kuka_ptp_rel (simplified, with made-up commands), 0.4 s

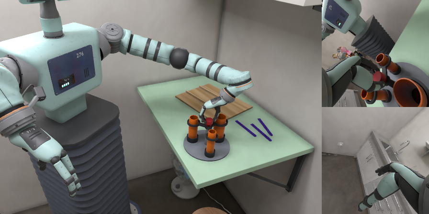R joints 49 94 -23 120 109 -91 71, 444 -343 358, 0 0 -100, 100 0 0, 81, tips 13 -10 103, 18 89 104, 3 90 105. L joints 63 44 -47 51 156 -144 -67, 501 286 136, 0 -2 -100, 80 60 -1, 25, tips 13 -20 104, 20 -58 105, 5 -58 106. Torso joints 309. Base. Camera 790 -504 721, -47 70 -54, 84 55 -1

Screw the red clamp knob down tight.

R: PTP_REL {A1 0.06, A2 0.01, A3 -0.01, A4 0.07, A5 0.02, A6 -0.06, A7 0.10}
L: PTP_REL {A1 -2.92, A2 2.01, A3 3.31, A4 3.48, A5 -4.23, A6 8.18, A7 3.45}
L: GRIP(31.0)
L: SET_thumb({thumb_x 1.3, thumb_y 6.0, thumb_z 0.3})
L: SET_index({index_x 0.5, index_y -5.6, index_z 0.2})
L: SET_middle({middle_x 0.0, middle_y -5.0, middle_z 0.5})
